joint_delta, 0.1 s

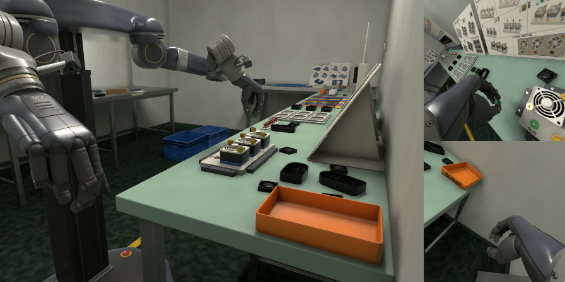R joints 92 93 -91 105 83 -52 17, 453 -406 97, 0 1 -100, 100 0 0, 17, tips 15 30 125, 24 63 125, 7 63 125, -10 40 66, -21 39 60. L joints 59 80 -81 117 47 -115 102, 434 304 100, 0 1 -100, -54 -84 -1, 6, tips 15 -35 124, 23 -57 125, 7 -55 125, -10 -42 58, -22 -42 52. Torso joints 476. Base. Camera 777 -634 267, -45 85 -26, 88 47 0

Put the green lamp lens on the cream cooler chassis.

R501499501500500499499500t500500500i500501500m500501500r500500500l500500499 L387603430457636496723494t500493498i499504499m499503498r500500500l501500500 B500500500
